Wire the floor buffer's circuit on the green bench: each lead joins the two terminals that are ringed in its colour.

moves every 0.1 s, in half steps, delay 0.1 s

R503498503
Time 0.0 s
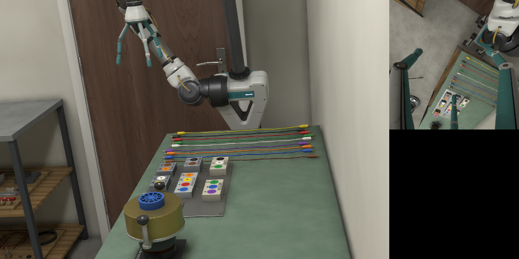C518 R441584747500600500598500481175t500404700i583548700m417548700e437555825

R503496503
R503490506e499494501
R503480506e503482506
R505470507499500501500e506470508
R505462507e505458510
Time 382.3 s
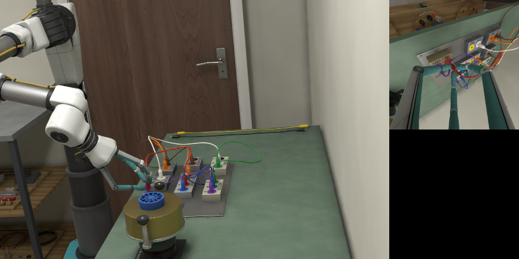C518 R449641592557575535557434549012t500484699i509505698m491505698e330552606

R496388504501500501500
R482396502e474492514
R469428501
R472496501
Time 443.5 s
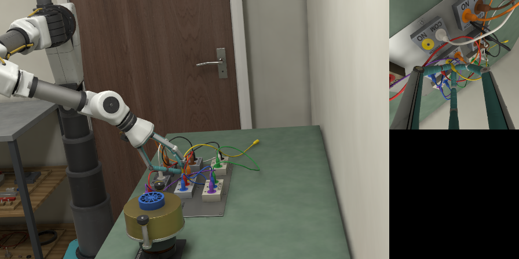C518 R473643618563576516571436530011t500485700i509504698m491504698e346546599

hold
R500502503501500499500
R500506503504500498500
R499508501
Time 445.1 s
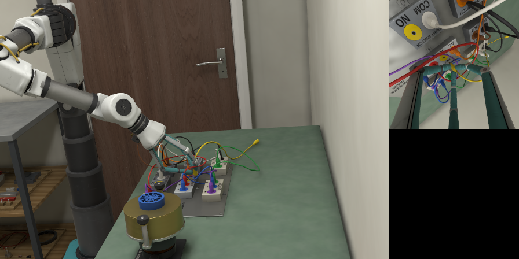C518 R482645618563576518570435528011t500485700i509504698m491504698e356544597

R465488506
R465494506
R469496507
R480498506
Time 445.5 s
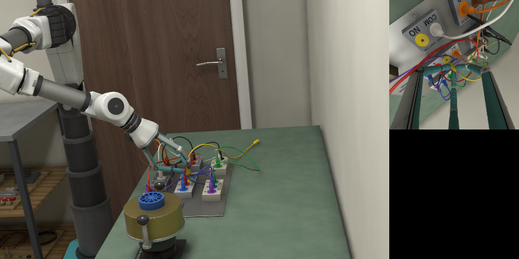C518 R476643618563575518570435528011t500485700i509504698m491504698e351543598

R490498505
hold
hold
hold
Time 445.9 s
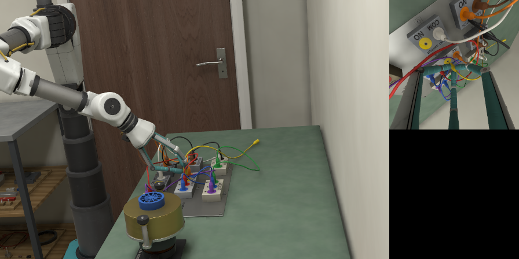C518 R475643619563575518570435528011t500485700i509504698m491504698e349543598

hold
hold
R497506500498500493500
R496512502498500490500
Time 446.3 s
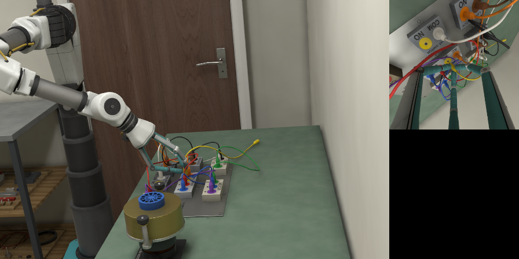C518 R475643619563575518570434528011t500485700i509504698m491504698e349543598

R497514503498500490500
R500510506
R503506506
R503506506
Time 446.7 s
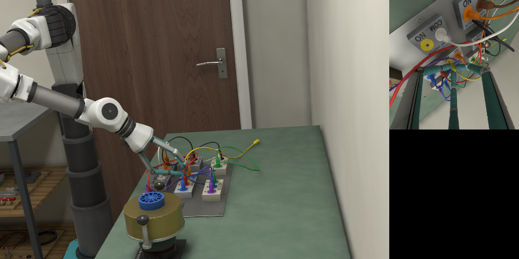C518 R475645618567572517567431529011t500485700i509504698m491504698e347546599

R502506504
R500506503
R497506503
R497506503
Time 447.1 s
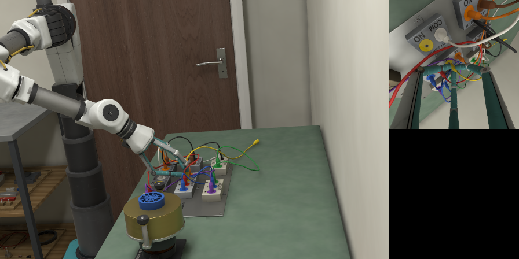C518 R475646619567572518567431529011t500485700i509505698m491504698e347547599

R499506501
R499504501500500500500
hold
hold
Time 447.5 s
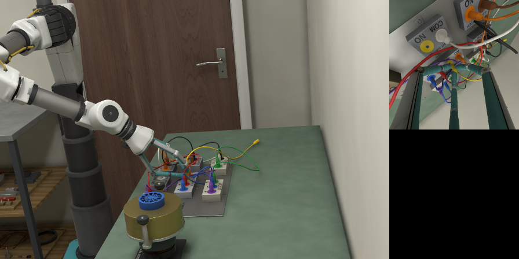C518 R475647619567572518566431529012t500485700i509505698m491505699e347548599

hold
Re513486495
R500502500e524476492
Re528470490
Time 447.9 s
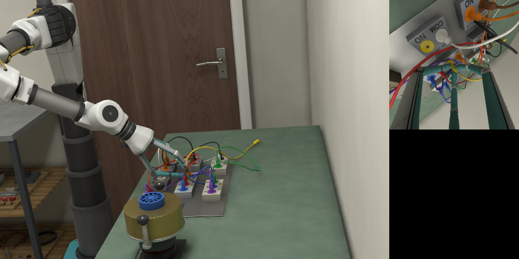C518 R475647619567572518566431529012t500485700i509505698m491505699e347547599

Re528470490
hold
Re520482494
R499502501500500500500e520484494
